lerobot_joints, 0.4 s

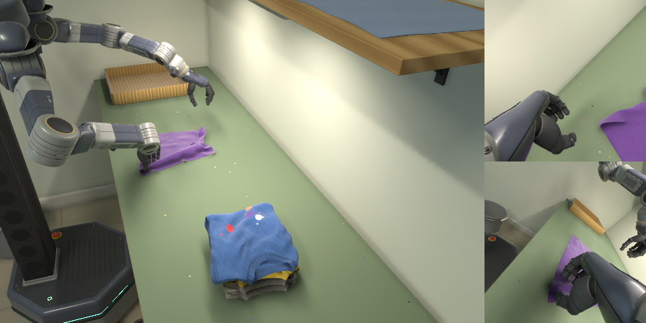R joints 70 74 -119 97 -62 45 99, 367 -176 798, 0 12 -99, 5 99 12, 28, tips 15 26 123, 21 69 125, 4 69 125, -12 67 121, -28 69 109. L joints 29 73 -90 79 41 -58 53, 625 88 884, 7 -1 -100, -99 14 -7, 36, tips 15 -21 124, 21 -72 125, 4 -72 126, -12 -73 121, -27 -75 109. Torso joints 567. Base. Camera 336 -1324 1563, 26 79 -56, 95 -30 1
{"right_j1.pos": 70.0, "right_j2.pos": 74.3, "right_j3.pos": -119.4, "right_j4.pos": 97.2, "right_j5.pos": -62.0, "right_j6.pos": 45.0, "right_j7.pos": 98.8, "right_grip.pos": 30, "right_thumb_x.pos": 15.3, "right_thumb_y.pos": 25.7, "right_thumb_z.pos": 123.3, "right_index_x.pos": 21.2, "right_index_y.pos": 69.0, "right_index_z.pos": 124.6, "right_middle_x.pos": 3.7, "right_middle_y.pos": 69.1, "right_middle_z.pos": 124.9, "right_ring_x.pos": -12.5, "right_ring_y.pos": 66.6, "right_ring_z.pos": 121.4, "right_little_x.pos": -27.5, "right_little_y.pos": 68.7, "right_little_z.pos": 109.2, "left_j1.pos": 28.7, "left_j2.pos": 72.6, "left_j3.pos": -90.2, "left_j4.pos": 78.5, "left_j5.pos": 41.2, "left_j6.pos": -57.8, "left_j7.pos": 52.9, "left_grip.pos": 37, "left_thumb_x.pos": 15.0, "left_thumb_y.pos": -21.0, "left_thumb_z.pos": 124.4, "left_index_x.pos": 21.2, "left_index_y.pos": -71.9, "left_index_z.pos": 124.9, "left_middle_x.pos": 3.7, "left_middle_y.pos": -72.0, "left_middle_z.pos": 125.7, "left_ring_x.pos": -12.4, "left_ring_y.pos": -72.7, "left_ring_z.pos": 121.2, "left_little_x.pos": -27.4, "left_little_y.pos": -74.6, "left_little_z.pos": 108.9, "t1.pos": 566.6, "forward.pos": 0.0, "left.pos": 0.0, "turn_left.pos": 0.0}

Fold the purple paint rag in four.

{"right_j1.pos": 70.3, "right_j2.pos": 74.2, "right_j3.pos": -119.3, "right_j4.pos": 97.1, "right_j5.pos": -61.8, "right_j6.pos": 45.3, "right_j7.pos": 98.4, "right_grip.pos": 30, "right_thumb_x.pos": 15.3, "right_thumb_y.pos": 24.5, "right_thumb_z.pos": 124.2, "right_index_x.pos": 21.2, "right_index_y.pos": 68.4, "right_index_z.pos": 125.0, "right_middle_x.pos": 3.7, "right_middle_y.pos": 68.7, "right_middle_z.pos": 124.9, "right_ring_x.pos": -12.4, "right_ring_y.pos": 63.6, "right_ring_z.pos": 121.4, "right_little_x.pos": -27.6, "right_little_y.pos": 65.6, "right_little_z.pos": 109.2, "left_j1.pos": 28.6, "left_j2.pos": 72.5, "left_j3.pos": -90.3, "left_j4.pos": 78.5, "left_j5.pos": 41.1, "left_j6.pos": -57.7, "left_j7.pos": 52.8, "left_grip.pos": 37, "left_thumb_x.pos": 14.9, "left_thumb_y.pos": -21.3, "left_thumb_z.pos": 124.8, "left_index_x.pos": 21.2, "left_index_y.pos": -71.9, "left_index_z.pos": 124.9, "left_middle_x.pos": 3.7, "left_middle_y.pos": -71.4, "left_middle_z.pos": 125.2, "left_ring_x.pos": -12.4, "left_ring_y.pos": -72.7, "left_ring_z.pos": 121.2, "left_little_x.pos": -27.4, "left_little_y.pos": -74.6, "left_little_z.pos": 108.9, "t1.pos": 566.6, "forward.pos": 0.0, "left.pos": -0.1, "turn_left.pos": 0.0}
